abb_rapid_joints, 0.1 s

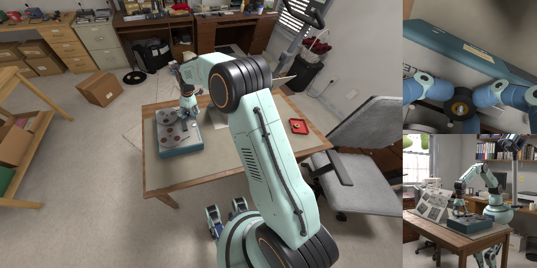R joints -12 39 72 -2 59 -164, 576 130 91, 1 1 -100, -100 5 -1, 25, tips 0 -26 132, 9 6 132, -20 13 132. Torso joints 208. Base. Camera 45 192 665, 55 -14 -82, -24 -97 0
MoveAbsJ [-12.3,39.3,71.7,-2.2,58.6,-163.7], vmax, fine, tool0;
g_MoveTo 24.8;
Set_thumb [0.0,-25.8,132.2];
Set_index [9.5,5.9,132.3];
Set_middle [-20.3,13.2,132.1];
Set_torso [208.0];
Set_base [0.0,0.0,0.0];

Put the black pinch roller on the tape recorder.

MoveAbsJ [-12.4,39.4,71.5,-2.3,58.7,-163.6], vmax, fine, tool0;
g_MoveTo 32.0;
Set_thumb [0.0,-30.3,132.2];
Set_index [13.0,8.4,132.3];
Set_middle [-24.3,15.7,132.0];
Set_base [0.0,0.1,0.0];
